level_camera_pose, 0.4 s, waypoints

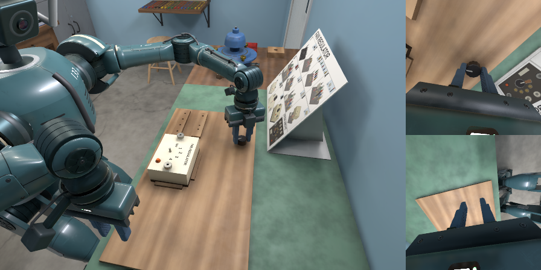R -170 407 215, 0 100 0, -98 0 22, 30. L 112 512 579, -1 100 -1, 97 1 26, 33. Base. Camera 548, -2 65 76, 100 3 0
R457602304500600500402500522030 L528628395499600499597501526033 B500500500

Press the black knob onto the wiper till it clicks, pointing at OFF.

L519615391500600499599500484000
